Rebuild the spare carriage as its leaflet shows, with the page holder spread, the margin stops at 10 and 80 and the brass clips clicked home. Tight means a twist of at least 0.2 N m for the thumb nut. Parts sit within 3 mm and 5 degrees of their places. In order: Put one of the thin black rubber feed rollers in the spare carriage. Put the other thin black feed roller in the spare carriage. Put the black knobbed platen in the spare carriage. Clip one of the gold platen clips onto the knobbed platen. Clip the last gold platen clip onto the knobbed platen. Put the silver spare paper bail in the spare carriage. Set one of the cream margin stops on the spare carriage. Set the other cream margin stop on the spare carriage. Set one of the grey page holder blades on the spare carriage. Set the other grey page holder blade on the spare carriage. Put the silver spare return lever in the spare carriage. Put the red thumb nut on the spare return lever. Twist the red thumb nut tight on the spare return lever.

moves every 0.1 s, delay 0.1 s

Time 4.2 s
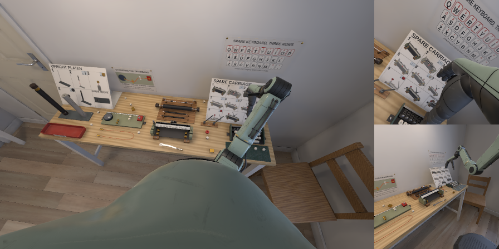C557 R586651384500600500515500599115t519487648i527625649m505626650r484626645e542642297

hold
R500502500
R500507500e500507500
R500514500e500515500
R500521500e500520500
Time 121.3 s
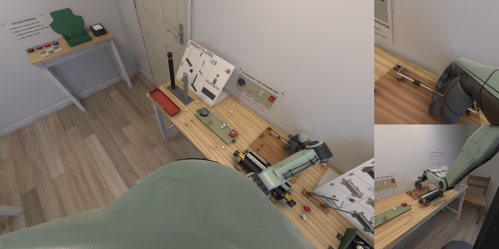C557 R650695342486598517577500564005t522539629i524573630m508552589r487548580e560643273

R500500500t500504500i500497500
Rt500505500i500496500
Rt500505500i500496500
Rt500504500i501495500
Rt500503500i501495500
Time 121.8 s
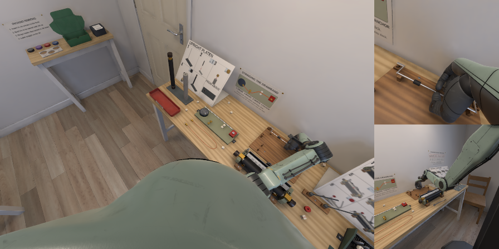C557 R650695342486598517577500564000t522544629i524570630m508552589r487548580e560643273

Rt500503500
Rt500498499i500495500
Rt500501499i500499500r500500499
Rt500503498i500498498m500500497r500500497
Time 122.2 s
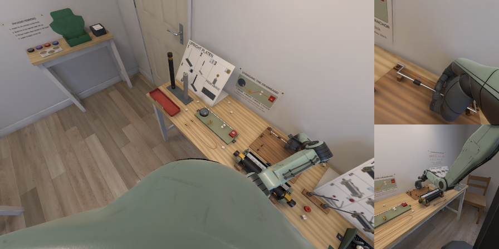C557 R650694342486598517577500564000t522544629i525565631m508552589r487548580e560643273

Rt501507497i501497497m500499496r500500496
hold
Rt501506497i501496498m500500496r500500496
Rm500500496
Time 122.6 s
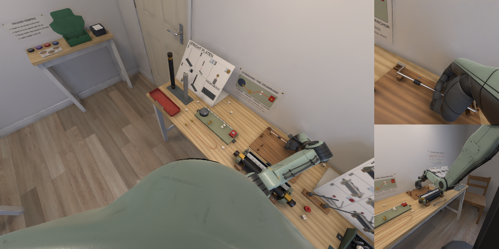C557 R650694342486598517577500564000t523546628i525564629m508551586r487548576e560643273

R500498500t500503499i500498499m500500496r500500497
R500494500t500502500i500499500m500500496r500501497
R500487500i500498499
R499481500t500503499i500497499m500501498
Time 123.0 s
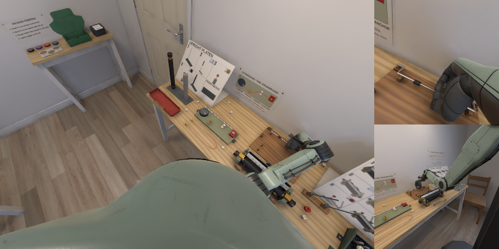C557 R650692342486598517577500564000t522547628i525564630m508552580r487549571e560643273

R497479497t501504499i501496498r500501498
R493478494t501504498i501495497m500501498
R492484493t500505498i501494497m500501498r500501498
R496493496m500501498r500501498
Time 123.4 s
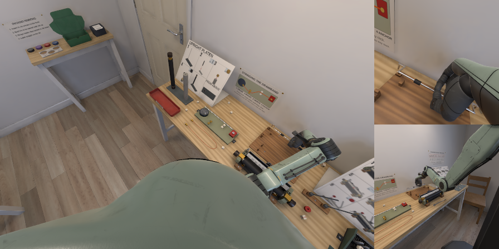C557 R648683340487598517577499564000t523547628i525564630m508553578r487550569e558644272

Rm500501498
R500500501
hold
hold
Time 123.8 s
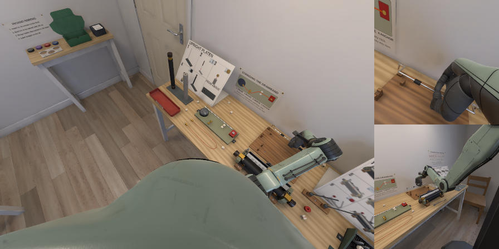C557 R647683339486598517577500564000t522547628i525564630m508554576r487551568e558644272

R500481500
R500463500
R498454498
R494453495500500500500
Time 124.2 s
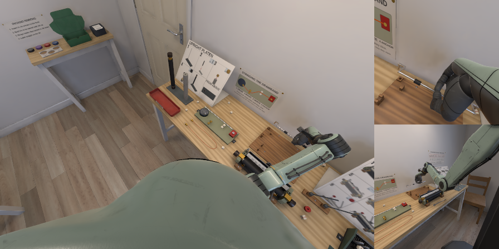C557 R647670339487598517577499564000t522547628i525564630m508554576r487551568e560642273

R485457487501499499500
R476465479502499498500
R468478473502499498500
R463490468502499498500
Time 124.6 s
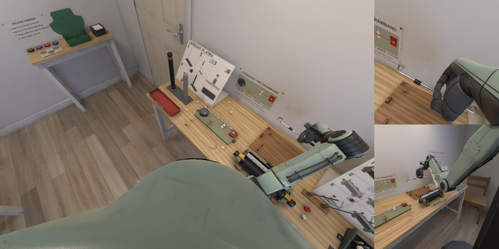C557 R638654331490598520577495564000t522547628i525564630m508554576r487551568e556647269

R461497466502499498500
R460500467502499498500
R461501466501499498500
R460501466501498498500
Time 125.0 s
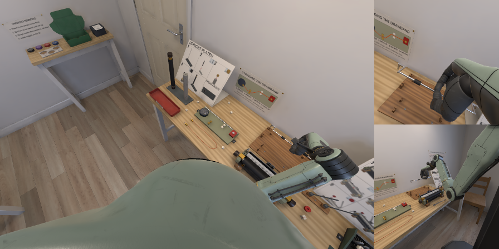C557 R621653316495597523576489564000t522547628i525564630m508554576r487551568e540656259

R461501466502498498500
R461503467502499498500
R462510468502499498500
R465518470502499497500
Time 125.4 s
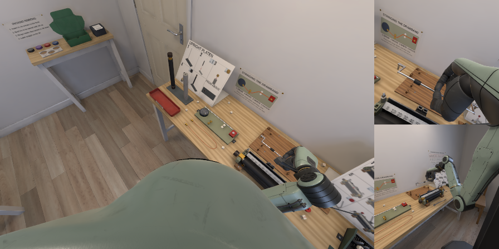C557 R604655302500596526574482565000t522547628i525564630m508554576r487551568e521662251

R473531477
R482541485500499500500
R491543493
R497537498500500500500
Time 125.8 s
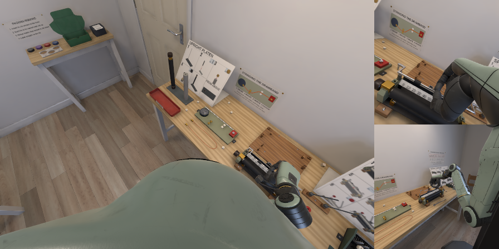C557 R596671295501596528573480566000t522547628i525564630m508554576r487551568e501664247

R499521499
R499507499
hold
hold
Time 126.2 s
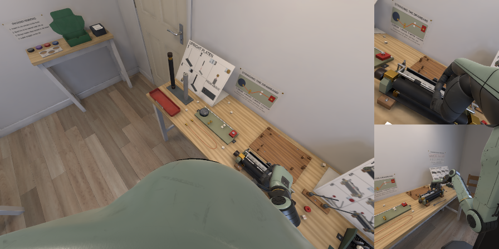C557 R595677294502596528573480565000t522547628i525564630m508554576r487551568e498664246

R500501500500501499500
R499502500501501499500
R500504500
R501505501500500499500
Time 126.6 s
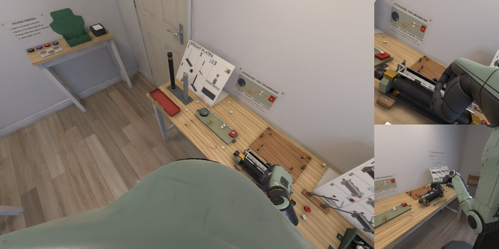C557 R595677294503596529573479564000t522547628i525564630m508554576r487551568e497664246

R502505502
R502504501
R500502499i501494496r500501499
R498502498
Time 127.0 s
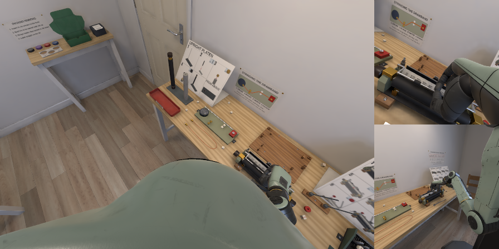C557 R596680295503596528573478565000t522547628i525564630m508554576r487551568e496664246

R498502499
R500503500
R501504501
R501504501
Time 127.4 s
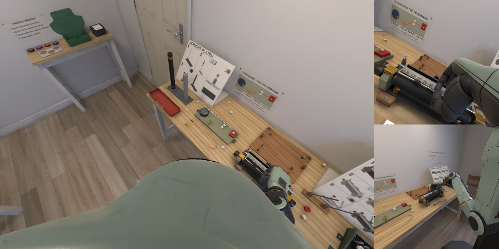C557 R595681295503596528573478565000t522547628i525563630m508554576r487552567e495664246

hold
hold
hold
Rt500503499i500497498
Rt500501500i500500501
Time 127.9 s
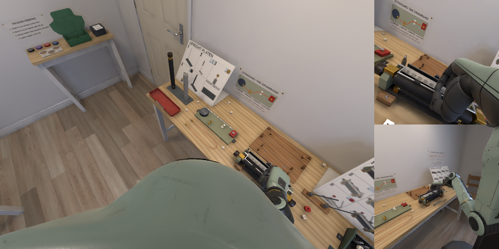C557 R595681295504596528573478565000t522547628i525563630m508554576r487552567e495664246

Rt500499500i500501500
hold
Rt500499500i500502500
Rt500499500i500502500
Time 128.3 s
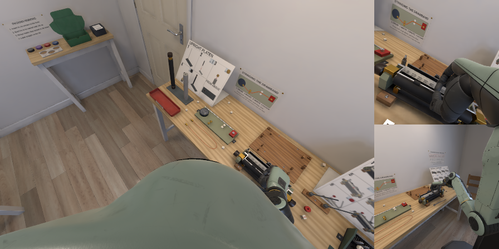C557 R595681295504596528573478565000t522545628i525564630m508554576r487552567e495664246

Rt500495500i499506500m500500501r500500501
Rt500491500i499509500m500499506r500498505
Rt500493500m500498509r500498506
Rt500497500i499505500m500498509r500499506
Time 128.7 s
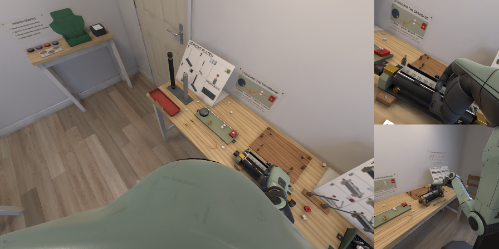C557 R596682295503596528573478565004t522539628i524571630m508553580r487551570e495664246

Rm500500507r500499507
Rr500499506
Rm500500503r500498505
hold
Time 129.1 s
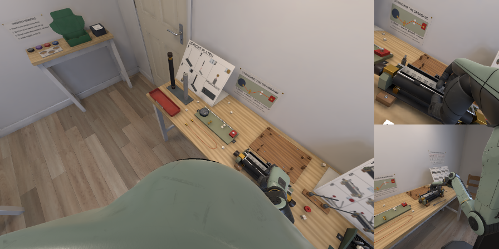C557 R596682295503596528573478565007t522538628i524575630m508553588r487549578e495664246

hold
R499491497
R499481495
R500475496
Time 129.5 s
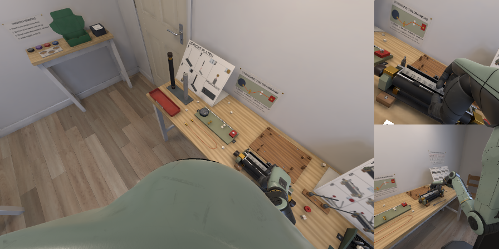C557 R595677294504596528573478564006t522538628i524575630m508552589r487548579e496664246

R500475499
R500485500
hold
R500500500
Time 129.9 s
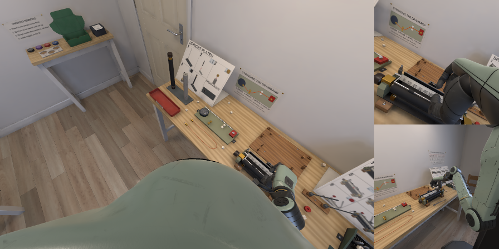C557 R595670293504596528573478564006t522538628i524575630m508552589r487548579e499664247

hold
Rt500500501i500500501
Rt500496505i498505507
Rt500483516i496520517
Rt502464520i496538518
Rt498459515i498539511
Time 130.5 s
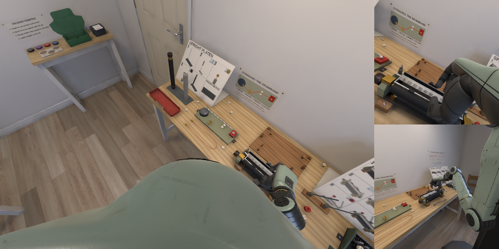C557 R595670293503596528573478565033t523521644i520595647m508552589r487548579e500664247

Rt499466504i500530501
Rt497482498
Rt498493498
hold
